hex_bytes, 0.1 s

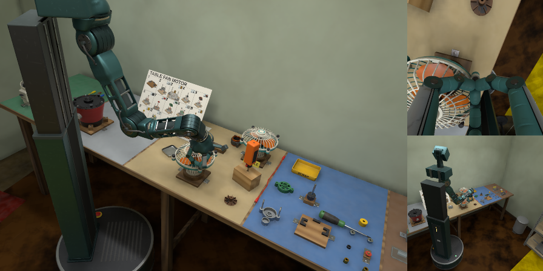R 46 809 965, 0 100 0, -72 0 -70, 0, tips 0 -8 138, 7 4 138, -8 5 137. Base. Camera 1747, 4 56 83, 100 -7 0

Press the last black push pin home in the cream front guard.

800800800800800800FFF8008008007F47F97F1800800800800800800
